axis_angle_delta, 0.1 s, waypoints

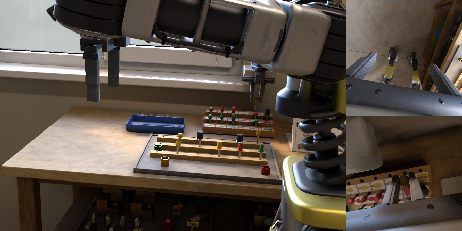R 91 -788 108, 1 -19 -98, -100 -7 0, 21. L 399 64 314, 0 0 -100, 0 -100 0, 110. Base. Camera 148 847 502, 14 -95 -28, -99 -16 4

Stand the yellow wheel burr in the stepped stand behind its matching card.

right position: 0.0 -0.2 -0.4; gripper: 1.1
left position: 0.1 0.0 -0.1
base: -0.1 0.0 0.0
